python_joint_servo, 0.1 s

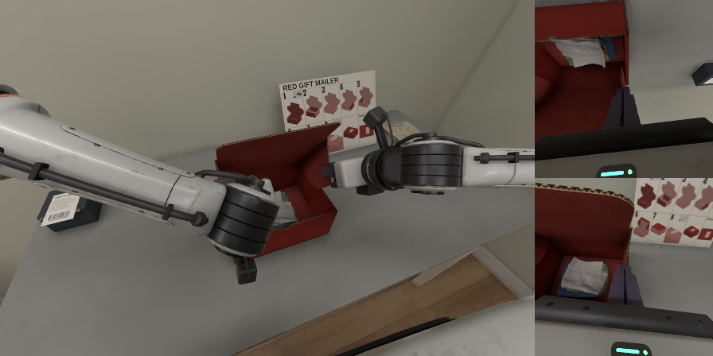R joints 87 77 -98 141 37 -66 78, 472 -271 217, 72 3 -69, 0 -100 -4, 2. L joints 110 0 -112 117 59 -86 129, 457 -18 219, 71 6 -70, -11 99 -4, 2. Torso joints 396. Base. Head -16 46. Camera 148 -22 586, 67 -19 -72, -28 -96 0
right.servo_j([1.527, 1.342, -1.716, 2.456, 0.646, -1.146, 1.356])
right.gripper.move(0.002)
left.servo_j([1.920, 0.006, -1.963, 2.034, 1.023, -1.500, 2.259])
left.gripper.move(0.002)
torso.move(0.396)
base.move(0.000, 0.000, 0.000)
head.move(-0.280, 0.801)

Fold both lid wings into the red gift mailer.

right.servo_j([1.480, 1.350, -1.738, 2.471, 0.526, -1.123, 1.413])
right.gripper.move(0.000)
left.servo_j([1.906, -0.022, -1.998, 2.046, 0.964, -1.525, 2.311])
left.gripper.move(0.000)
